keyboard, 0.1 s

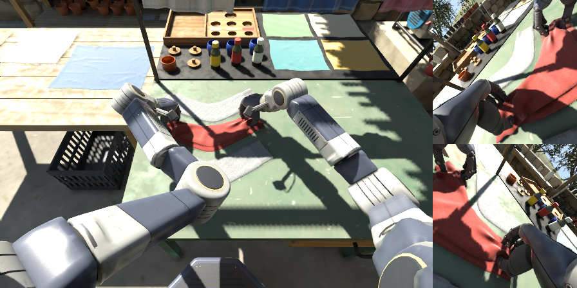R 116 582 509, 0 100 0, -50 0 86, 26, tips 15 29 123, 21 71 125, 4 69 125, -13 66 121, -28 68 109. L -158 584 492, 0 100 0, -40 0 -91, 34, tips 15 -24 124, 21 -71 125, 4 -73 125, -13 -69 121, -27 -71 110. Base. Head 0 55. Camera 1401, 0 82 57, 100 0 0

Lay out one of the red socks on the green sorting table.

R> z2 index 0 1 1 L> x1
